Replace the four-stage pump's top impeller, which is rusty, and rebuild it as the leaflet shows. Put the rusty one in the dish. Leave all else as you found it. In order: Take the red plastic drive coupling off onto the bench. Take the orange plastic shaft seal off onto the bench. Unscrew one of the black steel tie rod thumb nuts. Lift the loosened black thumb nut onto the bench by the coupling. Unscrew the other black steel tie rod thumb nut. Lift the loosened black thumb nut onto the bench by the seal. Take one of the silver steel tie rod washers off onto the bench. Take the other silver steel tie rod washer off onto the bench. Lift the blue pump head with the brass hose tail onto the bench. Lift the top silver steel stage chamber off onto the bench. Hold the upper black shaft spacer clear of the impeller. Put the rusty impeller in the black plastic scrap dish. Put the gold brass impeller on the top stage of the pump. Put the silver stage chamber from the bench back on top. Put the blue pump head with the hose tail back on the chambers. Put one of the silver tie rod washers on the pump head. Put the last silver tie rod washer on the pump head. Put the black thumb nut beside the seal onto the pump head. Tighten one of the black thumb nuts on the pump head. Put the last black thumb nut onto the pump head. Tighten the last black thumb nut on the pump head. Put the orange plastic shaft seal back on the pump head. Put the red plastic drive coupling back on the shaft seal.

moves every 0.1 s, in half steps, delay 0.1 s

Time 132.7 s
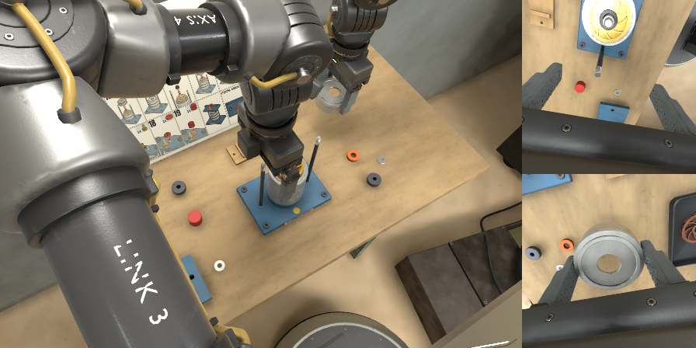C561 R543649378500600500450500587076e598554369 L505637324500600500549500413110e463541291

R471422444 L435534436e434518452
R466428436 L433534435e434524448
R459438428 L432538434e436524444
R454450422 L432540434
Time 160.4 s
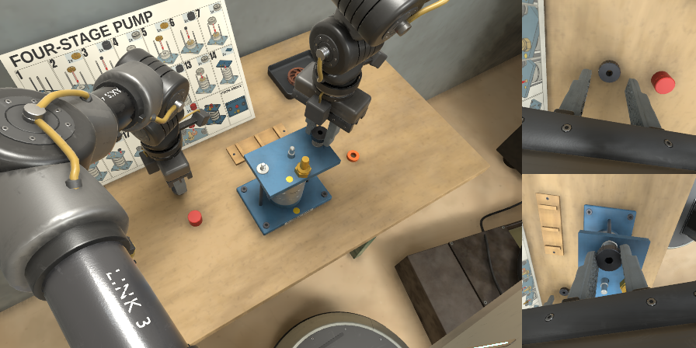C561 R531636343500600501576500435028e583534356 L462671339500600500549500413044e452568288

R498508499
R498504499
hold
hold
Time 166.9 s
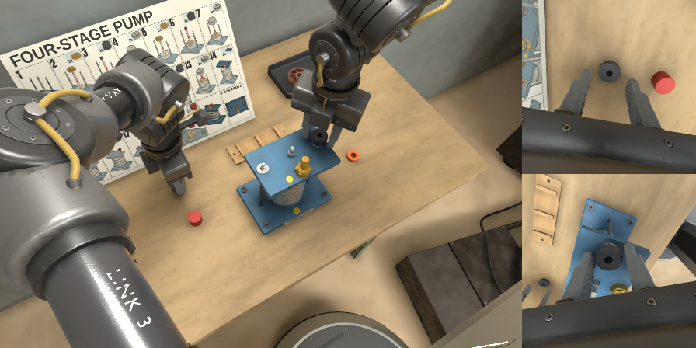C561 R531638343500600500593500464037e580530353 L462671339500600500549500413044e452568288

R500500500500476500500
hold
hold
R500500500500500500481
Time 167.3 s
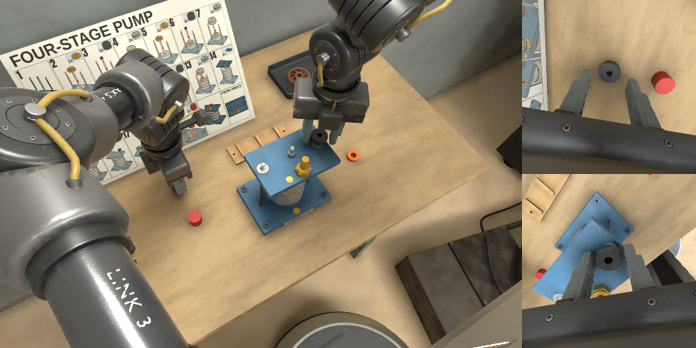C561 R531638343500600500600500492037e580530353 L462671339500600500549500413044e452568288

hold
hold
hold
R501500498500508500500
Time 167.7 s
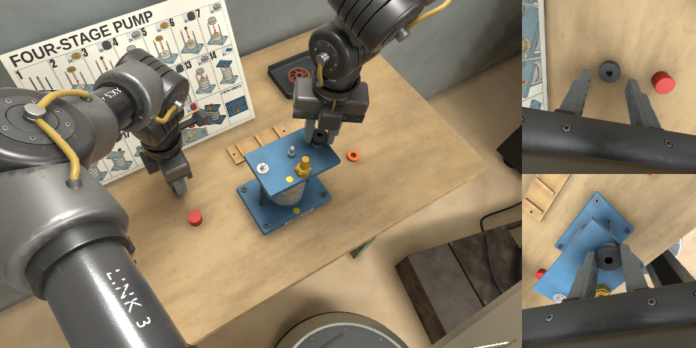C561 R531638343500600500600500492028e580530353 L462671339500600500549500413044e452568288

R500500500500546500500
R501500498500586500500
R501500498500604500500
R501500498500606500500
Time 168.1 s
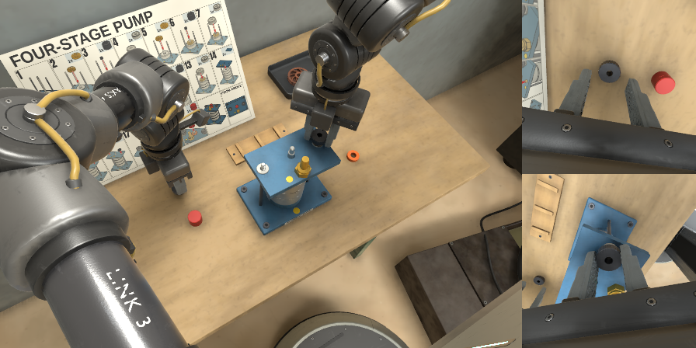C561 R531638343500600500582500443028e581533355 L462672339500600500549500413044e452568288

R501500498500606500500e507518512
R501500498500608500500
R501500498500610500500
R501500498500608500500e506516509
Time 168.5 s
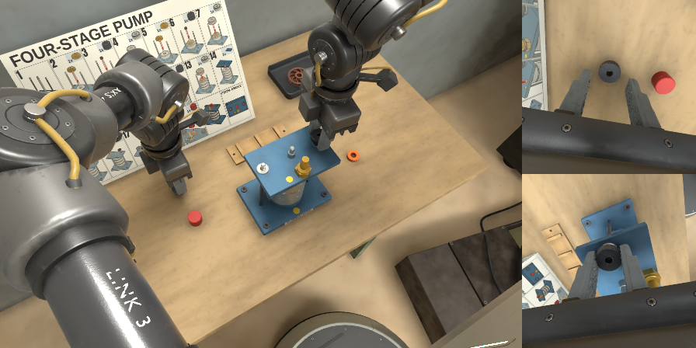C561 R531638343500600500527500404028e582536357 L462672339500600500549500413044e452568288

R501500498500608500500
R501500498500608500500
R501500498500606500500
R501500498500608500500
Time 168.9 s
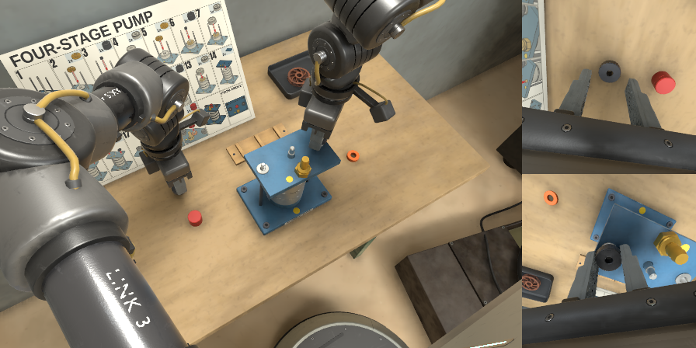C561 R531638343500600500449500414028e583540359 L462672339500600500549500413044e452568288

R501500498500608500500e503516507
R501500498500608500500
R499500497500608500500
R499500497500606500500e499506502
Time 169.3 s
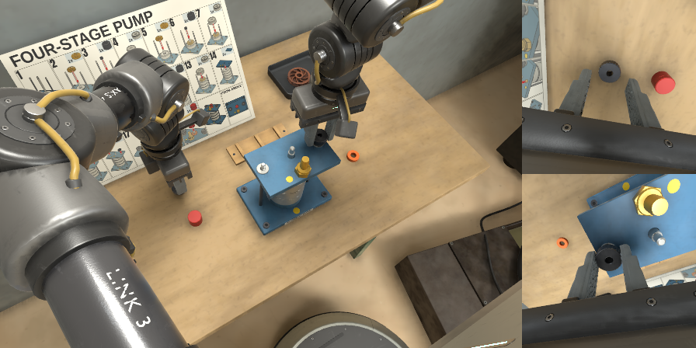C561 R531638343500600500403500476028e584545361 L462671339500600500549500413044e452568288

R499500497500608500500e497496498
R499500497500608500500
R499500497500608500500e500500500
R499500497500608500500e498490496
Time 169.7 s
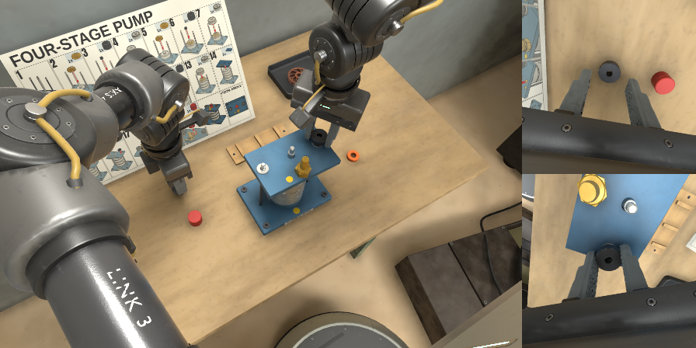C561 R531638343500600500415500553028e585546362 L462672339500600500549500413044e452568288

R499500497500608500500
R499500497500608500500e498500499
R499500497500608500500e498492496
R499500497500608500500
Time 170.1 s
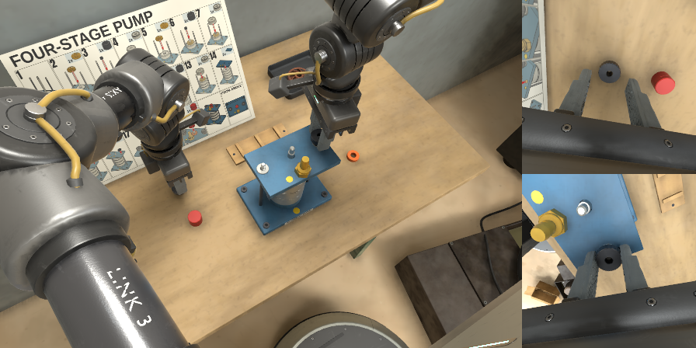C561 R531638343500600500479500598028e585545361 L463671339500600500549500413044e452568288

R499500497500608500500
R499500497500602500500
R499500497500564500500
hold
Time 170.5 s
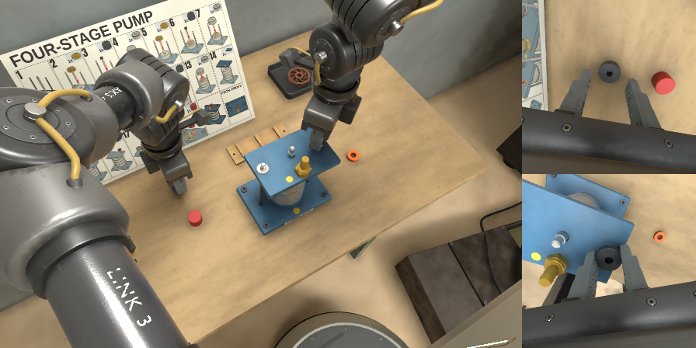C561 R531638343500600500551500586028e585548362 L462671339500600500549500413044e452568288

hold
hold
R500500500500500500500
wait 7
R500500500500500500515
R500500500500500500509
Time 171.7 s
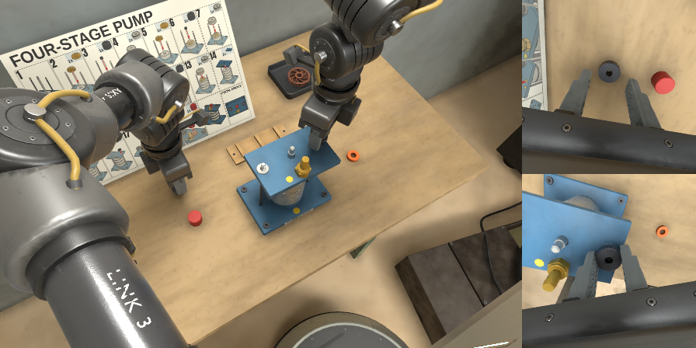C561 R531638343500600500555500584028e585549362 L462671339500600500549500413044e452568288

hold
hold
hold
hold
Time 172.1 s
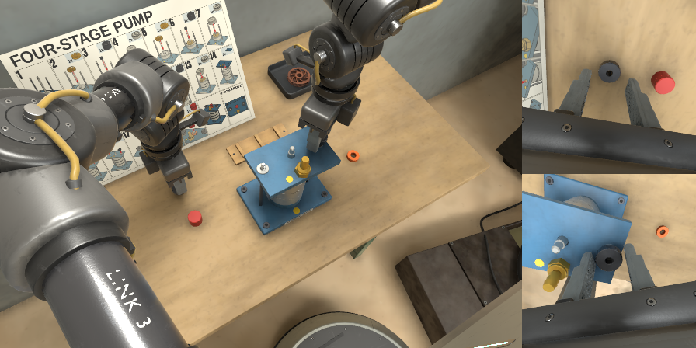C561 R531639343500600500555500584037e585549362 L462671339500600500549500413044e452568288

R500500500500490500500e498490496
R499500497500450500500e494468488
R499498497500412500500
R499496497500394500500
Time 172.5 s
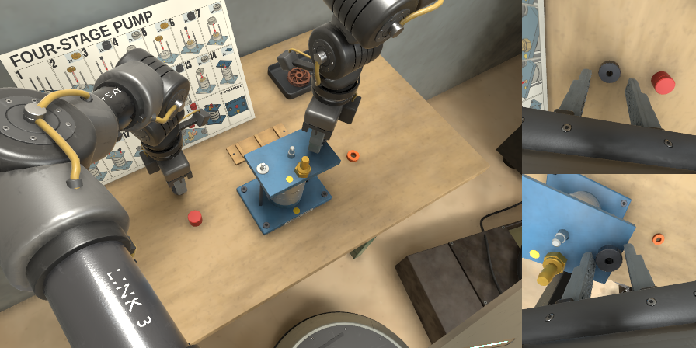C561 R531639343500600500532500595037e585546361 L462671339500600500549500413044e452568288

R500498500500394500500
R502500501500394500500
R500500500500392500500
R500500500500392500500
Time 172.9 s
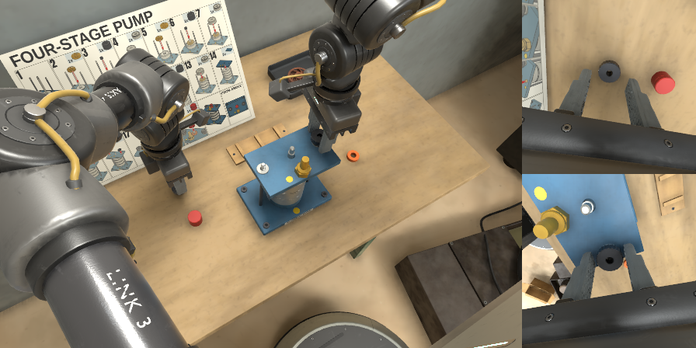C561 R531638343500600500456500590037e584542360 L462671339500600500549500413044e452568288

R500500500500392500500e495478489
R500500500500392500500
R500498500500392500500
R500498500500392500500
